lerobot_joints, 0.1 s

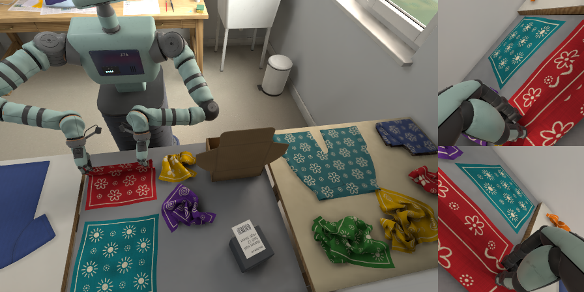R joints 78 60 -88 126 59 -85 121, 458 -146 864, 0 0 -100, 100 2 0, 0, tips 12 29 105, 18 39 105, 4 41 105. L joints 54 36 -58 120 63 -119 118, 454 69 864, 0 0 -100, -100 -2 0, 0, tips 13 -30 106, 19 -42 105, 4 -40 106. Torso joints 235. Base. Camera 1003 242 1704, -58 15 -80, 16 99 6
{"right_j1.pos": 78.2, "right_j2.pos": 60.2, "right_j3.pos": -88.2, "right_j4.pos": 125.8, "right_j5.pos": 59.0, "right_j6.pos": -85.2, "right_j7.pos": 120.9, "right_grip.pos": 0, "right_thumb_x.pos": 11.8, "right_thumb_y.pos": 28.9, "right_thumb_z.pos": 105.0, "right_index_x.pos": 18.3, "right_index_y.pos": 39.4, "right_index_z.pos": 104.6, "right_middle_x.pos": 3.7, "right_middle_y.pos": 40.7, "right_middle_z.pos": 105.3, "left_j1.pos": 54.4, "left_j2.pos": 36.3, "left_j3.pos": -58.0, "left_j4.pos": 119.5, "left_j5.pos": 63.5, "left_j6.pos": -119.2, "left_j7.pos": 118.4, "left_grip.pos": 0, "left_thumb_x.pos": 12.7, "left_thumb_y.pos": -29.7, "left_thumb_z.pos": 105.6, "left_index_x.pos": 18.7, "left_index_y.pos": -41.6, "left_index_z.pos": 105.2, "left_middle_x.pos": 3.5, "left_middle_y.pos": -39.8, "left_middle_z.pos": 106.2, "t1.pos": 235.0, "forward.pos": 0.0, "left.pos": 0.0, "turn_left.pos": 0.0}

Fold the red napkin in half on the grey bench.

{"right_j1.pos": 78.9, "right_j2.pos": 59.7, "right_j3.pos": -88.1, "right_j4.pos": 123.4, "right_j5.pos": 61.6, "right_j6.pos": -83.4, "right_j7.pos": 118.1, "right_grip.pos": 0, "right_thumb_x.pos": 13.2, "right_thumb_y.pos": 42.5, "right_thumb_z.pos": 100.7, "right_index_x.pos": 16.9, "right_index_y.pos": 32.6, "right_index_z.pos": 101.3, "right_middle_x.pos": 3.8, "right_middle_y.pos": 37.2, "right_middle_z.pos": 103.5, "left_j1.pos": 55.1, "left_j2.pos": 36.4, "left_j3.pos": -57.1, "left_j4.pos": 117.7, "left_j5.pos": 65.5, "left_j6.pos": -117.9, "left_j7.pos": 116.7, "left_grip.pos": 0, "left_thumb_x.pos": 13.6, "left_thumb_y.pos": -44.3, "left_thumb_z.pos": 101.0, "left_index_x.pos": 17.0, "left_index_y.pos": -33.0, "left_index_z.pos": 101.5, "left_middle_x.pos": 3.7, "left_middle_y.pos": -34.8, "left_middle_z.pos": 103.9, "t1.pos": 235.0, "forward.pos": 0.0, "left.pos": 0.1, "turn_left.pos": 0.0}
